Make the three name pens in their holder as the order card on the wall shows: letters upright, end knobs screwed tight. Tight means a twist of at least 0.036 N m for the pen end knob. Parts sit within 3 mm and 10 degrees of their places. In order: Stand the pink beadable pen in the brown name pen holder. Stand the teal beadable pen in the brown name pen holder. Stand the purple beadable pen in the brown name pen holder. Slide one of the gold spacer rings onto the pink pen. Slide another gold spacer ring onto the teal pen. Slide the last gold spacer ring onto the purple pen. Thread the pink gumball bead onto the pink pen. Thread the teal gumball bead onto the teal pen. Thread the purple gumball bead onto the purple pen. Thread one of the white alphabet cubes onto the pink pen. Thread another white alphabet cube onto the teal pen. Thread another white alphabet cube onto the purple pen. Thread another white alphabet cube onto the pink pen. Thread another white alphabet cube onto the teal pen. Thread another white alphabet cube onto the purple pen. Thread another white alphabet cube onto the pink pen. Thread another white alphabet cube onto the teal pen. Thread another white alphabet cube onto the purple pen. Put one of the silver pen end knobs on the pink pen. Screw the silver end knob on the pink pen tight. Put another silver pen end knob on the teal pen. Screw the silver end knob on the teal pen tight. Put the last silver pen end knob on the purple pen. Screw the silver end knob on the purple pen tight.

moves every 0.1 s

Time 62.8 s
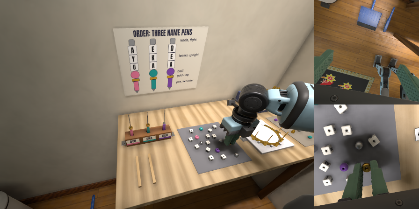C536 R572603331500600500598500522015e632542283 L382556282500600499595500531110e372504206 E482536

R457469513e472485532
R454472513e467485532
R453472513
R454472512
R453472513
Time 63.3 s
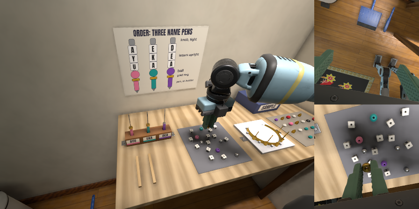C536 R547586337501600500598499522015e614533299 L382556282500600499595500531110e373503206 E482536

R453473513
R453473513e456481520
R453473513
R453472513
R455474512
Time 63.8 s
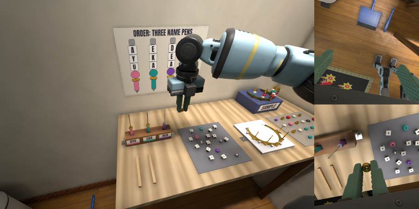C536 R522571345501600500598499522015e590525310 L382556282500600499595500531110e373503206 E482536

R461479511
R470486508
R482496505
R493504502
R499505501
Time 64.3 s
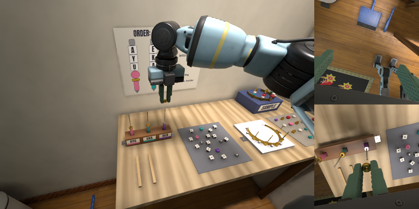C536 R508565348501600500598499522015e575522313 L382556282500600499595500531110e373503206 E482536

R500502500
hold
hold
R501505499
R501511498
R501515498
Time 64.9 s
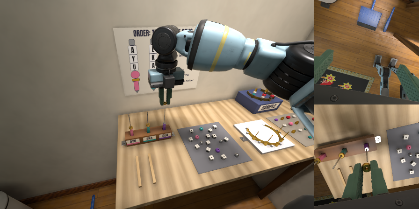C536 R508568348500600500598500522015e576523313 L382556282500600499595500531110e373503206 E482536

R501516499e504503500
R500514499
R500511499500500501500
R500507500
hold
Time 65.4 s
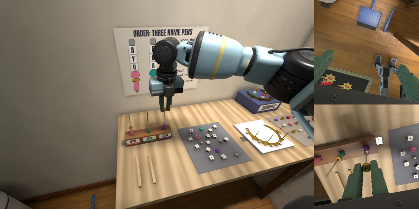C536 R508575347500600500598500522015e577526313 L382556282500600499595500531110e373503206 E482536

hold
hold
R500510500
R500521500
R500528500
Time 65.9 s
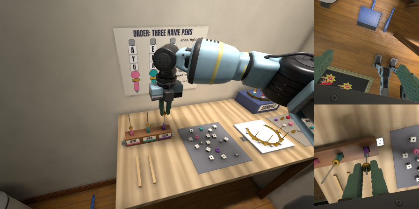C536 R508581347500600500598500522015e577528314 L382556282500600499595500531110e373503206 E482536

R499528500
R500524499
R500519499
R500512500
R500508500500500500510
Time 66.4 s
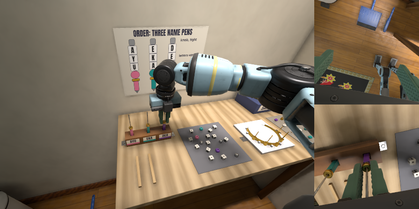C536 R508591347500600500598500522015e578534315 L382556282500600499595500531110e373503206 E482536

R500503500500500500508
R500501500
hold
hold
hold
R504497487e507494499
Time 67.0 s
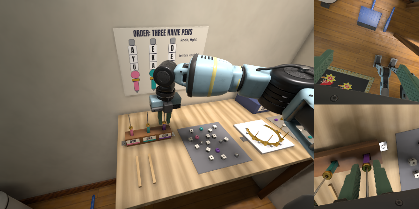C536 R508592347500600500598500522023e578534315 L382556282500600499595500531110e373503206 E482536

R510495475
R523498476
R536503484
R545509497
R548513507e539506486
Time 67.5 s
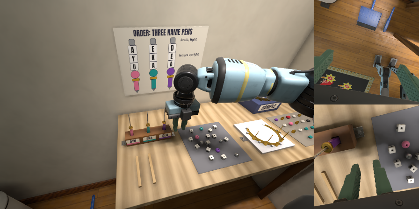C536 R525593339500600500598500522023e594534310 L382556282501600499595500531110e373503206 E482536

R548515511e535506485
R546515510e533507484
R537517508
R526518506
R514515503
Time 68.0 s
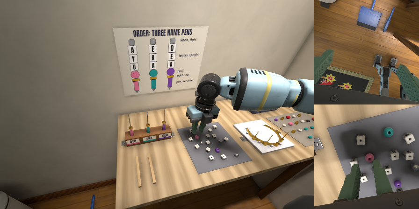C536 R545602343500600500598500522023e609538303 L382556282500600499595500531110e373503206 E482536

R505510501
hold
R500501500
hold
hold
R500507500
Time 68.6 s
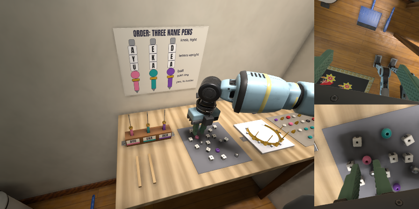C536 R545604343500600500598500522023e610540303 L382556282500600499595500531110e373503206 E482536

R500515500
R500518500
R500515500
R500511500
R500507500
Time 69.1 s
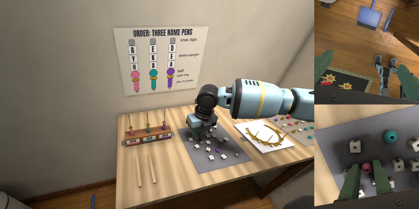C536 R546612343500600500598500522023e610543303 L382556282500600499595500531110e373503206 E482536

R500503500
R500501500
R500500500500500500477
hold
hold
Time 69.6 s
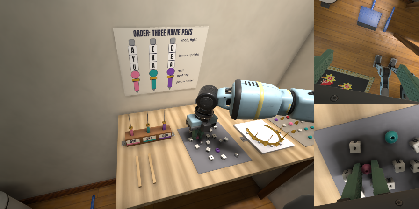C536 R546613343500600500598500522016e610543303 L382556282500600499595500531110e373503206 E482536

hold
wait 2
R500487500
R498472500e499486500
R485464499
R471465499
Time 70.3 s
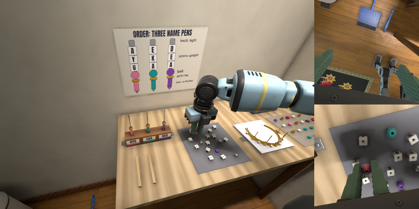C536 R541601343500600500598500522016e608539304 L382557282500600499595500531110e372504206 E482536

R462468498
R458469498500500499500
R457470498e464483513
R457471498e464483511
R457471497e463484509
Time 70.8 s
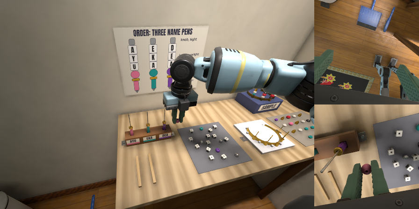C536 R518584342501600500598499522016e591530311 L382556282500600499595500531110e373503206 E482536

R456470497e462485507
R457471498e460485505
R457472498e458486503
R456472498e457485500
R455474498
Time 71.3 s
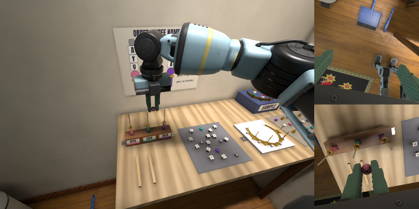C536 R494568341501600500598500522016e568522313 L382556282500600499595500531110e373503206 E482536

R453480497
R453487497
R461496498
R472504499
R485508500
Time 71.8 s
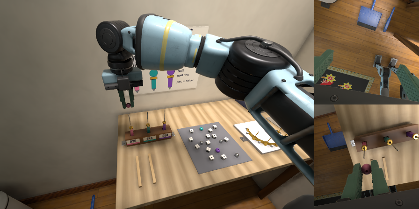C536 R474565340501600500598499522016e545521311 L382556282500600499595500531110e373503206 E482536

R494508500
R499505500
hold
hold
R501506500e503499500
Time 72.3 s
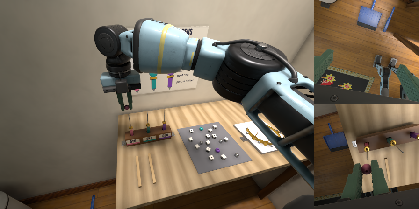C536 R474567340500600500598500522016e544522311 L382556282500600499595500531110e373503206 E482536

R501513500
R501515500
R500514500499500501500
R500511500
R500508500
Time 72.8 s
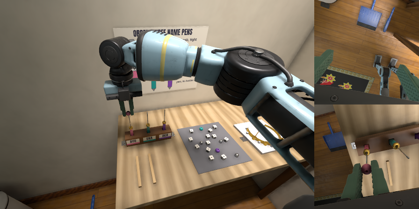C536 R474574340500600499598501522016e545525312 L382556282500600499595500531110e373503206 E482536

R500504500
hold
hold
R500514500
R500527500
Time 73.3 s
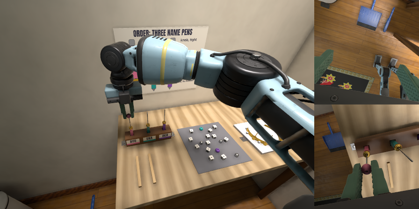C536 R474579340500600499598500522016e546526312 L382556282500600499595500531110e373503206 E482536

R500532500
R500528500
R500520500e499507502
R500512500500500500510
R500504500500500500508
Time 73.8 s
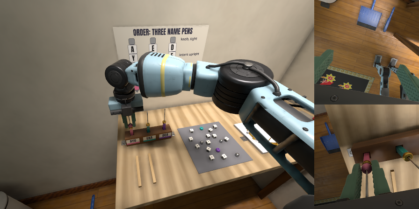C536 R474589340500600499598500522025e546532313 L382555282500600499595500531110e373503205 E482536

R500501500
hold
hold
hold
R504497486501500500500
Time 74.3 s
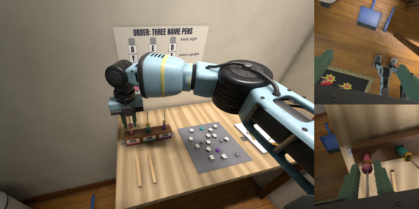C536 R474589339500600499598500522024e546532313 L382555282500600499595500531110e373503205 E482536

R511494474
R526494479
R540497492e542494504
R549500505500500500500e548495502
R552502515
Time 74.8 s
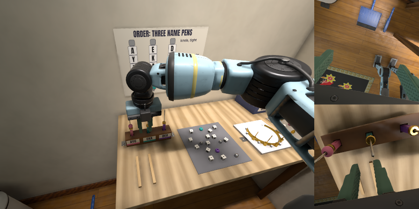C536 R492589334499600501598500522024e565530315 L382557282500600499595500531110e373503206 E482536

R553504519
R552503519
R552502519e540502493
R552502519e538501491
R551502519e538503489
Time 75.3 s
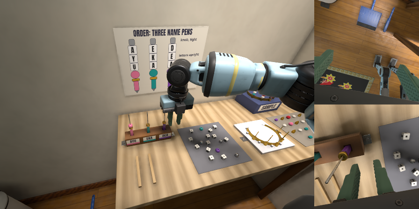C536 R521590344500600501598500522024e589531312 L382556282501600499595500531110e373503206 E482536

R551503519e535504488
R552503520e531504488
R552505519e530507487
R548510518e526508488
R542517516e520508490
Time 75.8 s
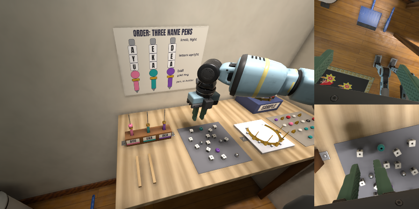C536 R548593354500600500598500522024e606535305 L382556282500600499595500531110e373503206 E482536

R529524511
R515527506
R505521502
R501513500
R500506500
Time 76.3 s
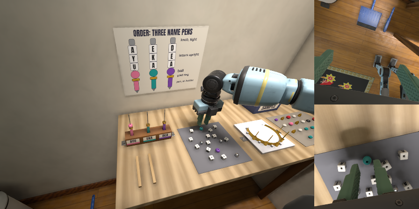C536 R554604356500600501598500522024e609539303 L382556282500600499595500531110e373503206 E482536

hold
hold
hold
R500507499499500500500
R500515499
R500518499
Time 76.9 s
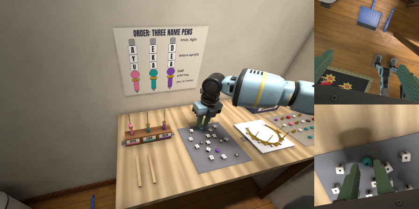C536 R554607356500600500598500522024e609541303 L382556282500600499595500531110e373503206 E482536

R500515500
R500511500
R500507500
R500503500
hold
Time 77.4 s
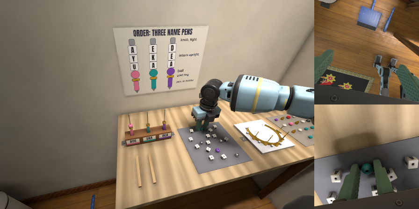C536 R554612356500600500598500522024e609543304 L382556282500600499595500531110e373503206 E482536

R500500500500500500476
hold
hold
hold
hold
hold
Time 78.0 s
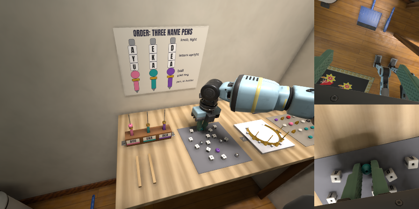C536 R554612356500600500598500522016e609543304 L382556282500600499595500531110e373503206 E482536

R500485500e501491499
R497470500
R484462497
R470462493
R461463492
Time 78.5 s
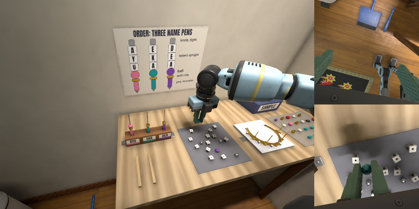C536 R545596354500600500598500522016e606537305 L382556282500600499595500531110e373503206 E482536

R459465492e474482510
R458466491e472479510
R458466491
R457466491
R457467492
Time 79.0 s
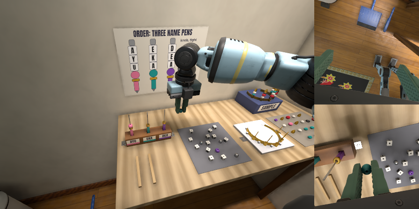C536 R522577350500600500598500522016e590528311 L382556282500600499595500531110e373503206 E482536

R457467491
R457469491
R454474490e459484502
R452481490e457486500
R458492492e463492499
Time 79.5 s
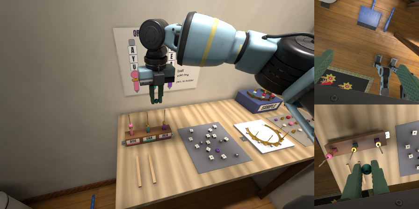C536 R497563345500600499598500522016e569519312 L382556282500600499595500531110e373503206 E482536

R469502494
R483508497
R493508499
R498506499
hold
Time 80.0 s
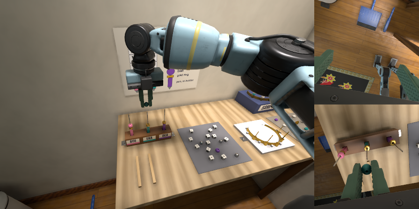C536 R491566343500600500598500522016e561520313 L382556282500600499595500531110e373503206 E482536

hold
hold
R501506501
R501513501501500499500
R501516501
R500514500
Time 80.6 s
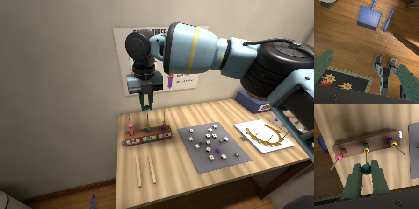C536 R491570343501600501598499522016e561522313 L382556282500600499595500531110e373503206 E482536

R500511500
R500508500
R500505500
hold
hold
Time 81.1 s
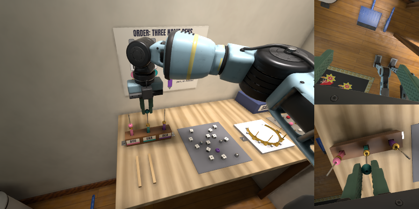C536 R491574343501600501598499522016e562524314 L382556282500600499595500531110e373503206 E482536

hold
R500513500
R500527500
R500532501e501514503
R500528501e501511502
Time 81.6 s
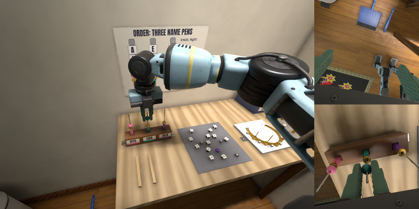C536 R491585344501600500598499522016e562528315 L382556282500600499595500531110e373503205 E482536

R500520500e502508501
R500512499500500501510
R500505500500500500508
hold
hold
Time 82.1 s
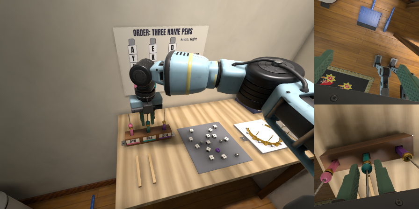C536 R491589344501600501598499522026e562531315 L382556282500600499595500531110e373503205 E482536

hold
hold
hold
hold
hold
R504497487500500501500
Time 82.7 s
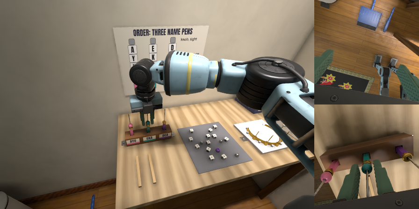C536 R491589343501600501598499522024e562531315 L382556282500600499595500531110e373503205 E482536

R509495474499499501500
R521496471499498501500
R534500475500496500500e540495496
R544504484500494500500e545498494
R550508492499493500500e549503491
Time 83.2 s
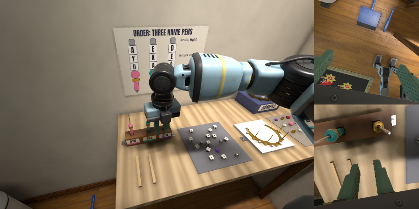C536 R507589331499600501596500529024e580529314 L382556282501600499595500531110e373504206 E482536

R552510496499493500500
R552509496499492500500
R552509496500492499500
R552509496500493499500
R552509496500493500500e544506475
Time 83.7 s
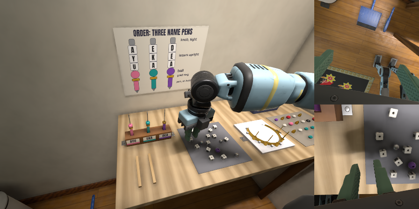C536 R536594329499600500591501542024e606534305 L382556282501600499595500531110e373503206 E482536

R552510496500492500500
R550510496500492500500
R548511497499493499500
R538513497499495499500
R526515498500496500500
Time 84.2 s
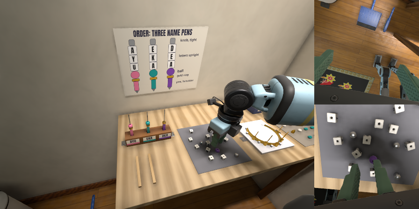C536 R560601327499600500585501553024e626539290 L382556282500600499595500531110e373504206 E482536

R514513499
R506509500
R501505500
hold
hold
hold
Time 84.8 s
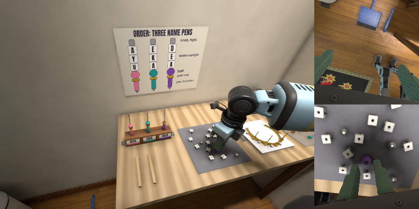C536 R562605327499600500584501554024e628541287 L382556282500600499595500531110e373503206 E482536

R500507500500500499500
R499514500
R499517500
R500515500
R500511500
